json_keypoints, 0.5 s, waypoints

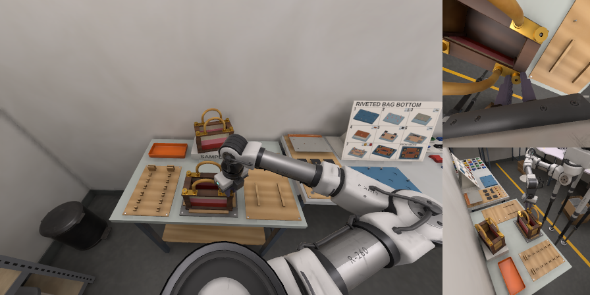R 553 -20 144, 0 0 -100, 63 -78 0, 18. Base. Camera 252 3 666, 72 3 -70, 4 -100 0
{"arm": {"points": [553.1, -20.2, 264.1, 541.6, -5.3, 144.1, 565.3, -34.7, 144.1]}, "base": [0.0, 0.0, 0.000]}

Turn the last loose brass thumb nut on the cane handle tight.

{"arm": {"points": [552.6, -21.4, 264.1, 551.1, -6.2, 144.1, 553.6, -36.0, 144.1]}, "base": [-0.4, 0.2, 0.000]}
